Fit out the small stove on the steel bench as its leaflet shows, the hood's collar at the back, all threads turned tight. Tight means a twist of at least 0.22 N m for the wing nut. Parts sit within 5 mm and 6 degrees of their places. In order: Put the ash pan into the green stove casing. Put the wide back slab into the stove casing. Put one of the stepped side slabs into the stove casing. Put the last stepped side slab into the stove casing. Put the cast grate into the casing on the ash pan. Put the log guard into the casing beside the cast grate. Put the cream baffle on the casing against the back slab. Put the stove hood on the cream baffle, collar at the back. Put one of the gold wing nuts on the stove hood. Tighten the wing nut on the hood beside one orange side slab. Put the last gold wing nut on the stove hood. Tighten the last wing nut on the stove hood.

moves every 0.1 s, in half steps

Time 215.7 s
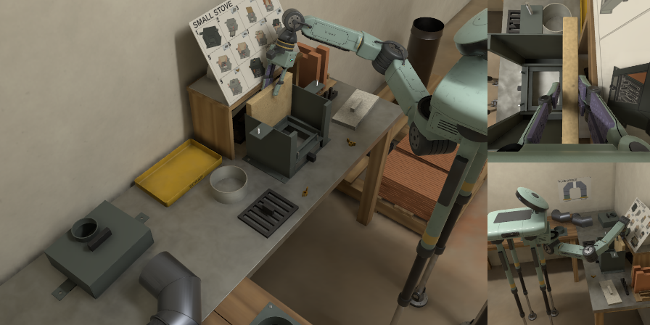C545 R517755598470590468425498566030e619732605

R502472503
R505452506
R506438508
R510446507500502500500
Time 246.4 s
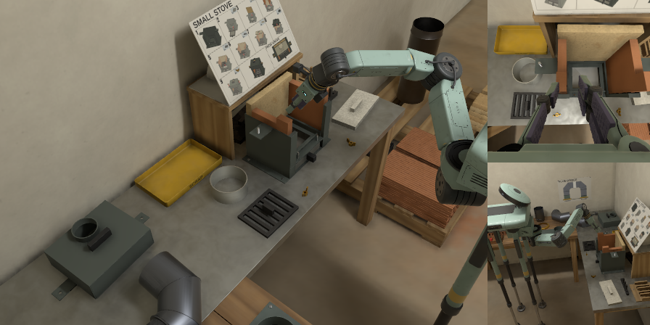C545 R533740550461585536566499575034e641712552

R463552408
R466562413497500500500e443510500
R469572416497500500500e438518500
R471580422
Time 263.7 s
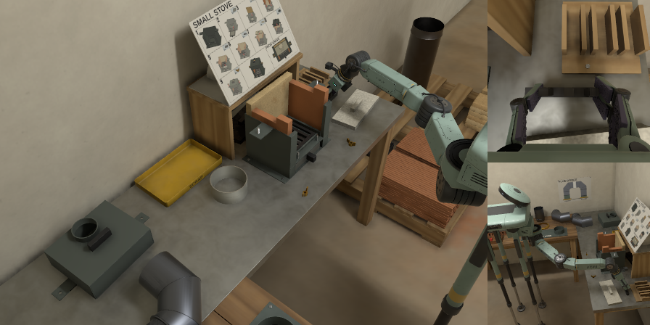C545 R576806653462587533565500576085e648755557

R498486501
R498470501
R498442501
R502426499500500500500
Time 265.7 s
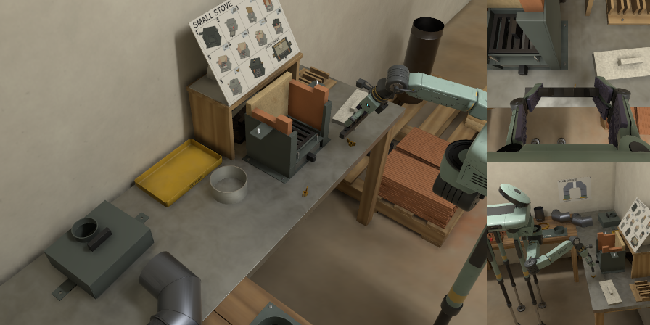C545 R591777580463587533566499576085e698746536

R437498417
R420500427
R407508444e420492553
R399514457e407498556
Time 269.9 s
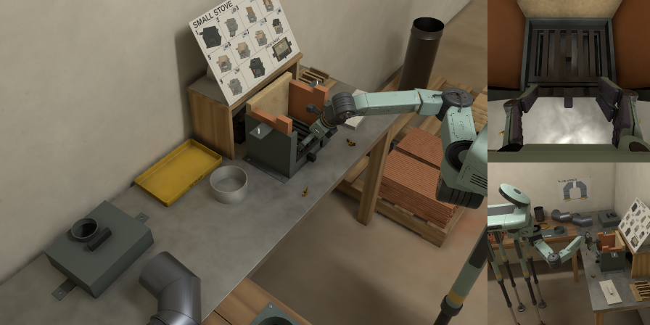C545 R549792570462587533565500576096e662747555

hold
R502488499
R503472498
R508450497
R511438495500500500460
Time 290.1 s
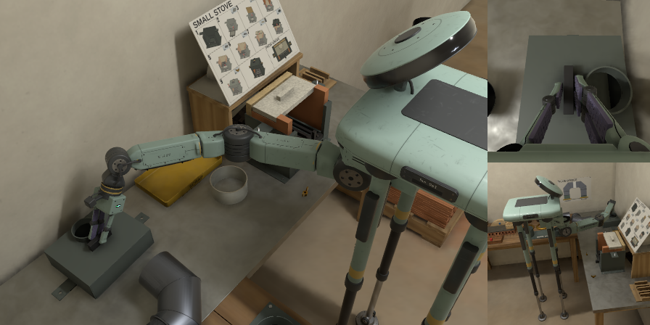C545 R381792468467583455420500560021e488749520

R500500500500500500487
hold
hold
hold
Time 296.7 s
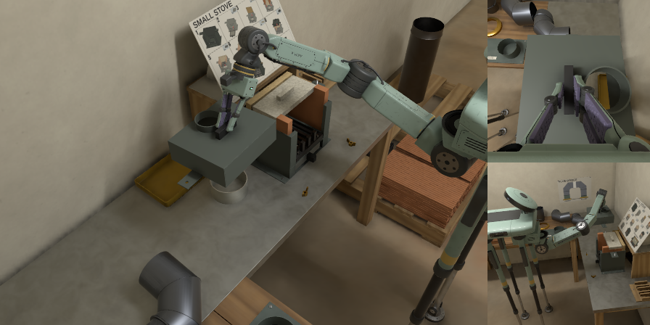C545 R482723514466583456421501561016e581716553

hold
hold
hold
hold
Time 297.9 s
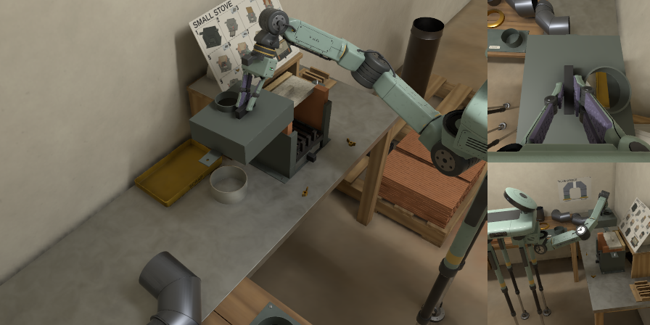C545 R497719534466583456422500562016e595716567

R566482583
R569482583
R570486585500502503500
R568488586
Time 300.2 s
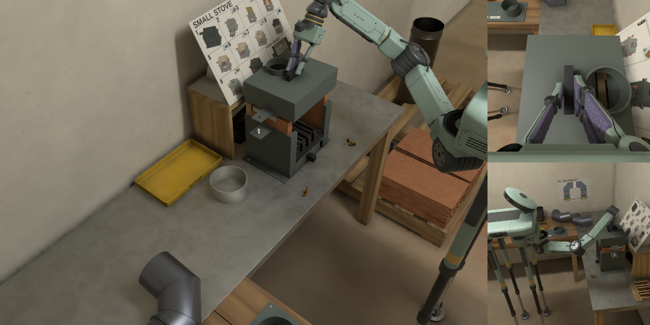C545 R536724583464583458424500565016e630723585

R502498499
R500508497502502503500
R502518499504502505500
R503522500
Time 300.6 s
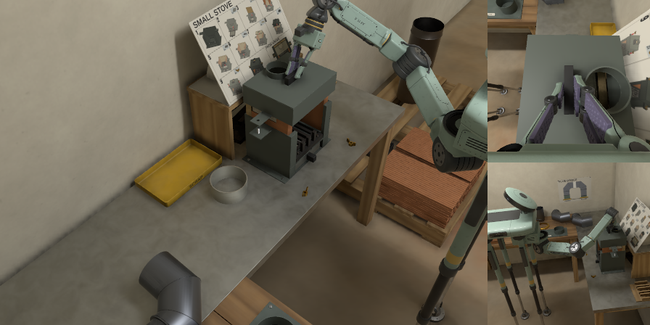C545 R536728582462583460425498566016e632725586

R506522501
R503520500
R503516500
R503512500
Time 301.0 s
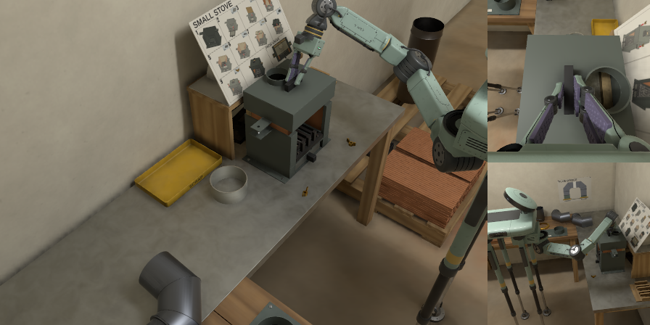C545 R536735583462583459425498566016e634730587

R504510499
R504512499
R504514499
R503512500
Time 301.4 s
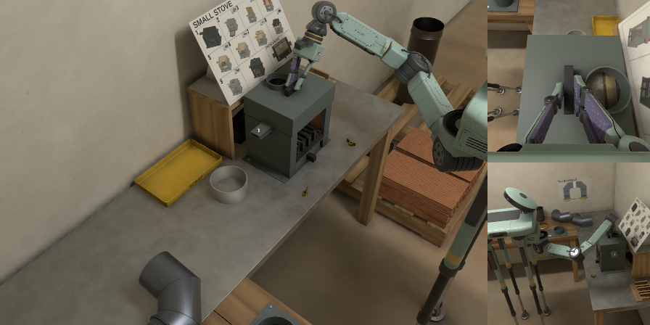C545 R536740582462583460425498566016e635733588

R503502500
hold
hold
R502500499500500500510
R502500499500500500505
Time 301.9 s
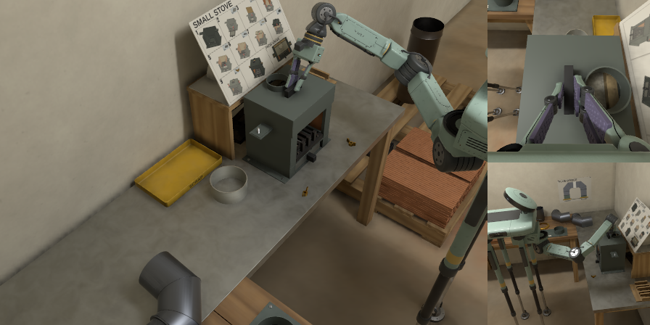C545 R536740582462583460425498566016e636734588

hold
hold
hold
hold
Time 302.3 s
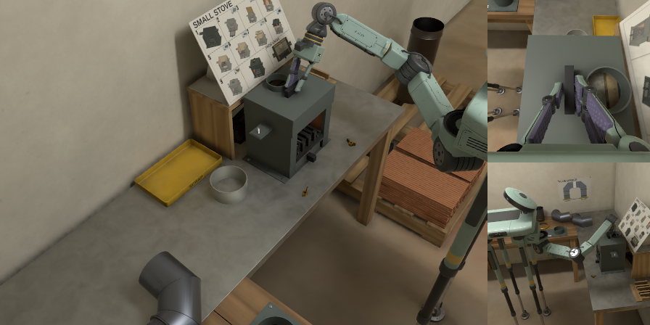C545 R536740582462583460425498566021e636734588

hold
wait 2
R498504501
hold
hold
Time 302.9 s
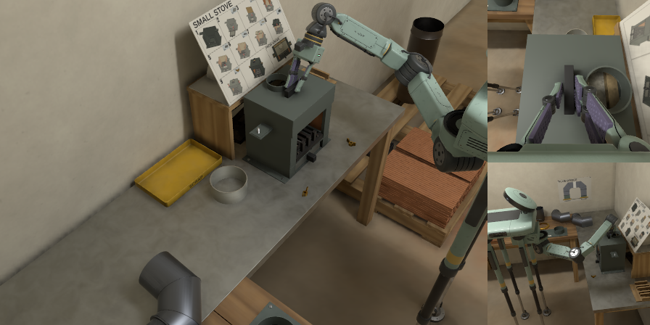C545 R536741582462583460425498566021e636734588

R500490503
R502476506
R506454508
R510440510
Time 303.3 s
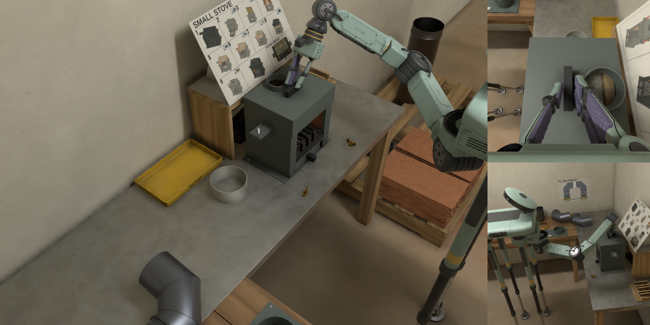C545 R537736583462583459425498566021e635731587

R509446508500498497500
R508464501
R509486486503498498500
R516502468506498495500
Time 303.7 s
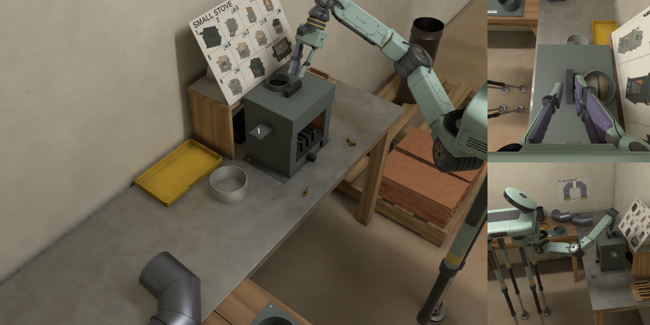C545 R539728583464584460424498565021e633725586

R523508441510498490500
R527508418512496489513
R532510405513494488500
R531514400517494485500
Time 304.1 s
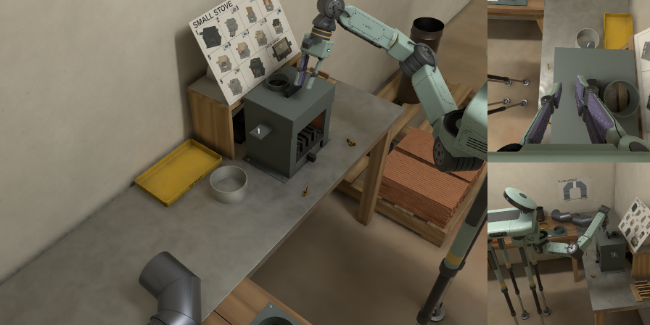C545 R544730568471590466422498563027e638724586

R528526400518494484500
R522542402521492482500
R517556415521492482500
R511568425521492482500
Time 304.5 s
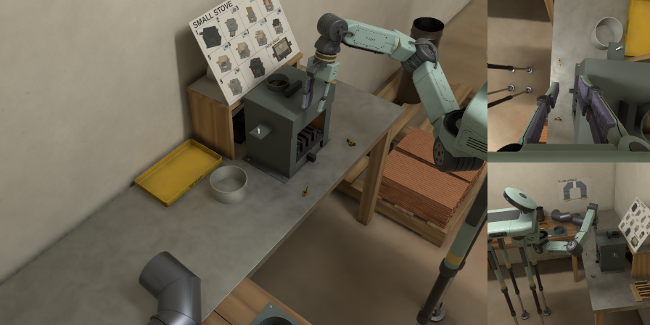C545 R549738548484597480419498559034e636719585

R505580436520492483500
R499590448517494485500
R495598456513496488500
R493600463511496492500
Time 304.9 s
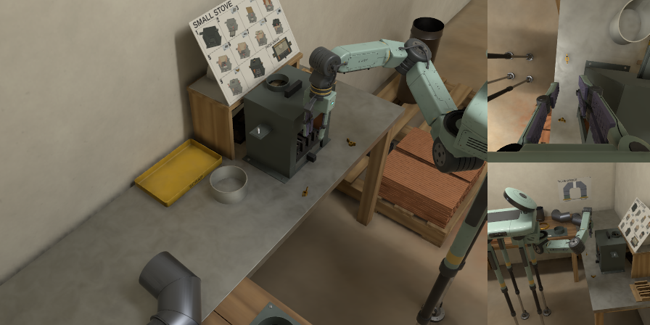C545 R549756536495600492417500555034e629719583

R491604467508496494500
R489602471505498496500
R487604475505498496500
R486606478
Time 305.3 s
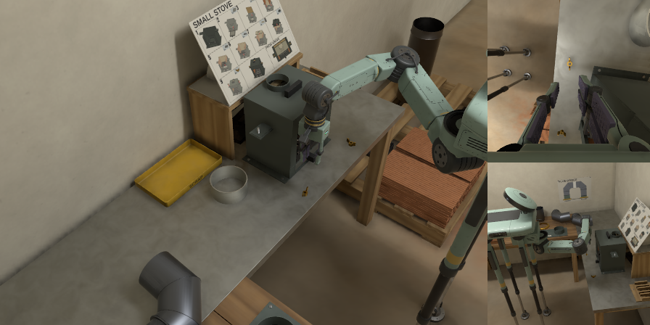C545 R547779530499600497416501554034e621725583

R486594481504498499500
R490584483
R492560489503500500500
R495538494
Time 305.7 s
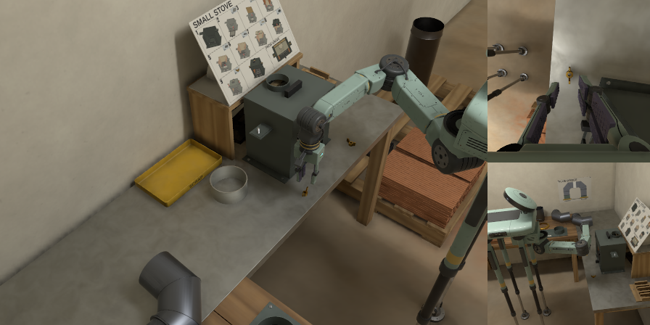C545 R544796527500600500415501553034e615732582

R499516498500500500500
hold
R500500500
hold
R500502500
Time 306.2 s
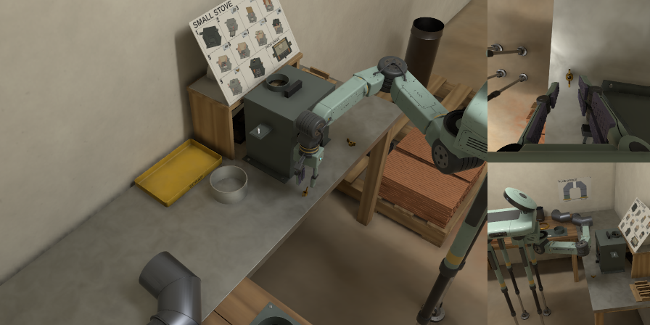C545 R544798526500600500415501553034e615733582

R498510501
R498520501
R500532500
R500542500501500502500
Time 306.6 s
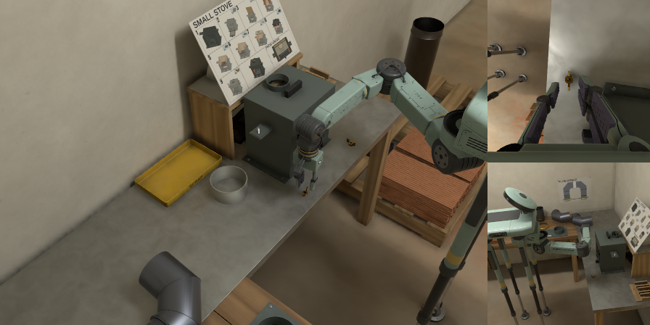C545 R544804526501600500415501553034e614735582

R500542500
R499538498
R500530500
R500522500
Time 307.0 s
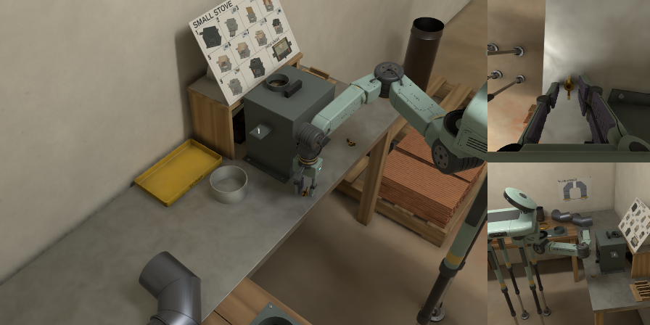C545 R544811526500600500415500553034e614739582

R500512500
hold
hold
R500500500500500500475
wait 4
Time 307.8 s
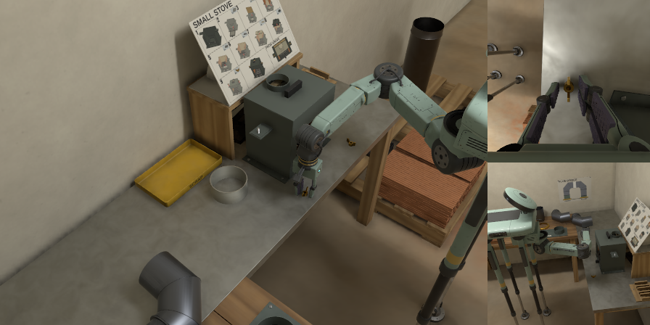C545 R544812526500600500415500553033e614740582

hold
hold
hold
hold
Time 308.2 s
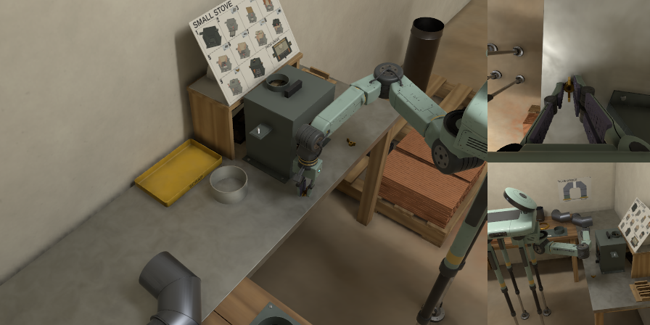C545 R544812526500600500415500553016e614740582

hold
hold
hold
hold
hold
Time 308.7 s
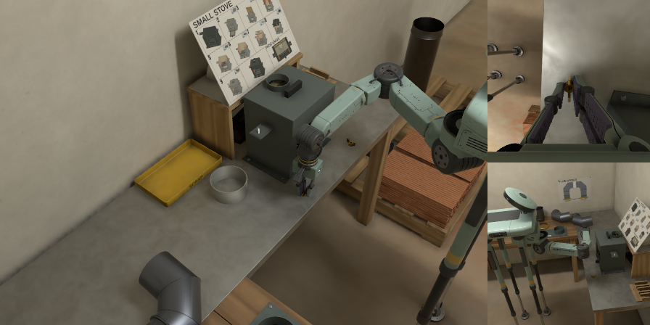C545 R544812526500600500415500553015e614740582

R500488500
R500472500
R500450500
R497436500
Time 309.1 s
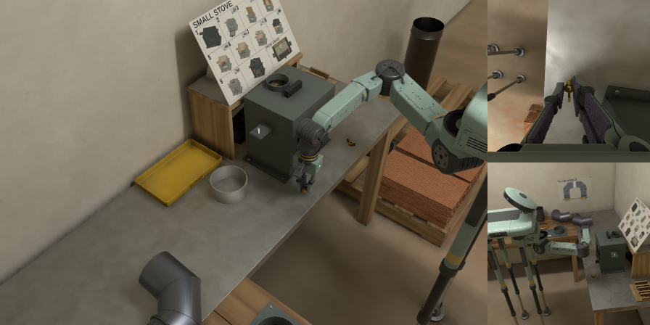C545 R544805526499600500415499553015e614737582

R488436497
R475440493
R461434491499498498500
R452420493500494500500
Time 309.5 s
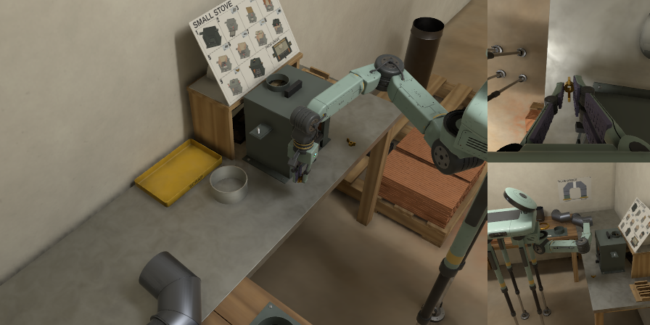C545 R538791525500600500415500552015e611730580

R454410502500488500500
R461408511500484500500
R460410527500482500500
R455414540500480500500
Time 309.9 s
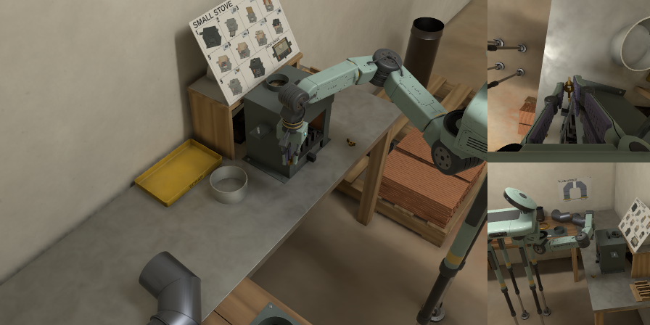C545 R529771529500600500409500542015e606722576

R449424555500482500500
R443432564500484500500
R437442569501488502500
R432448573501490502500
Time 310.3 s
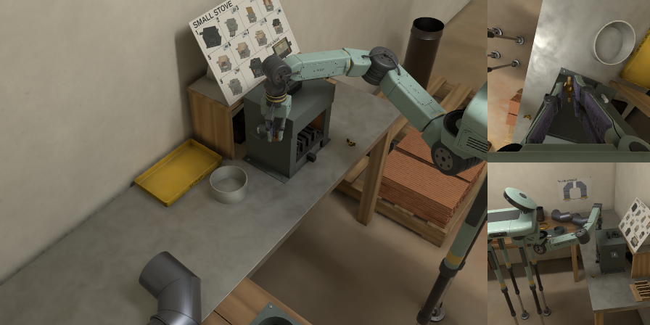C545 R517757542500600499405501532015e601717571

R437458569503494500500
R443464561503496500500
R458474544
R473484527
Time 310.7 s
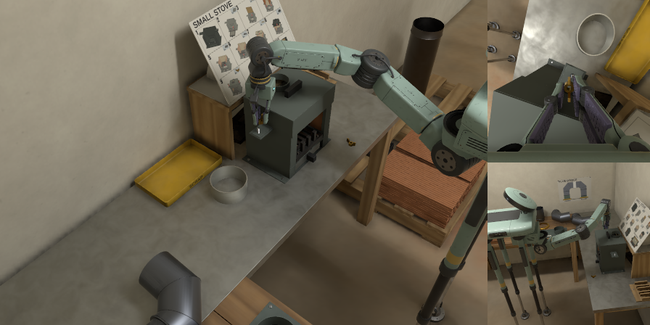C545 R506750553501600499404501529015e592715564

R486494515
hold
hold
hold
R498508494
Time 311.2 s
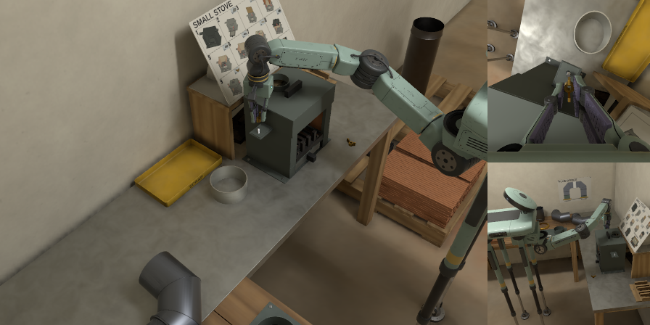C545 R505750554500600500404500529015e591714563

R498514487
R498518484501498502500
R498518487
R498516494
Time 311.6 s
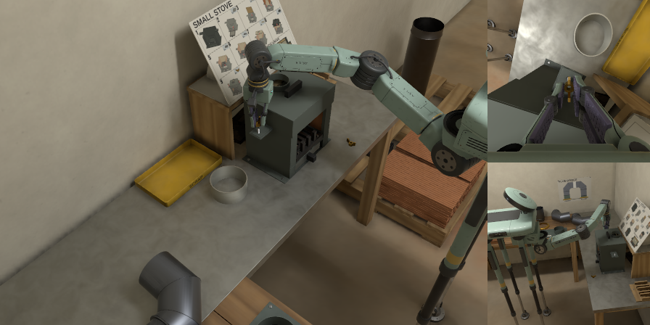C545 R505753552499600501404499528015e591716564

R498514497
R500512500
R500512500
R500512500
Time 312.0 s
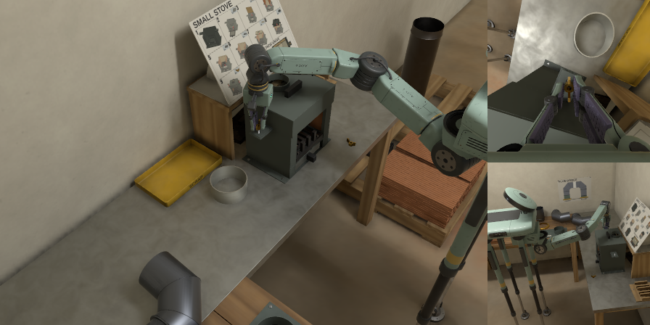C545 R505756552499600500404499529015e591717564

R499514498
R502514499
R502512499
R500508500
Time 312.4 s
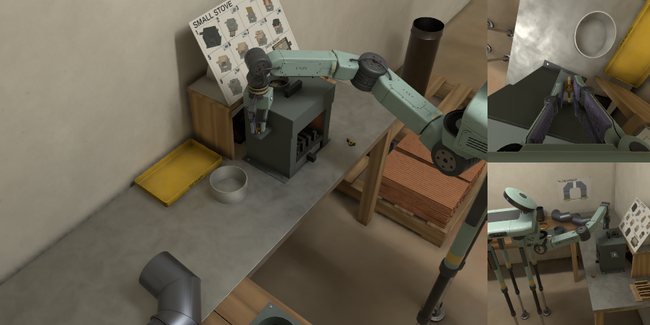C545 R505758551499600500404499529015e592718565

R500504500
hold
hold
R500502500499524498500
R500500500499552498500
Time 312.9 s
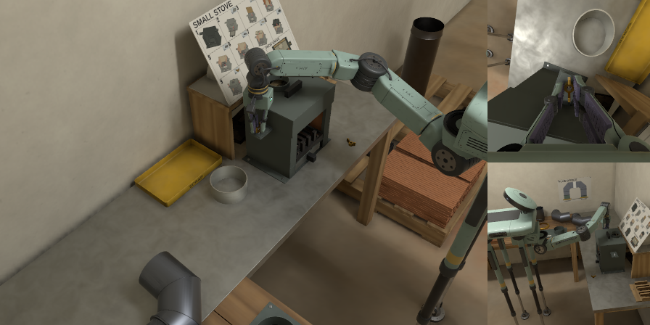C545 R505759551500600500408500539015e592718565

R500500500499584498500
R500500500500608500500
R500500500500618500500
R500500500502618499500
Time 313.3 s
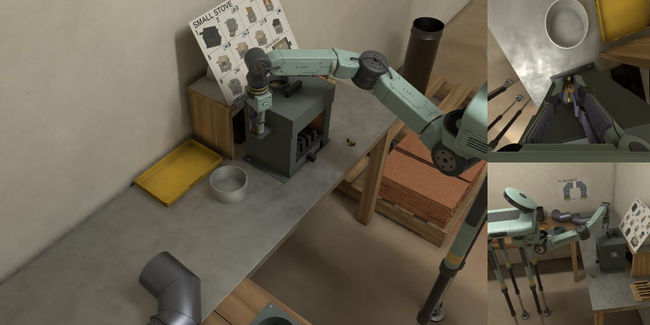C545 R505759551500600500460500592015e592716564

R500500500502620499500
R500500500500620500500
R500500500500620500500
R500500500502618499500
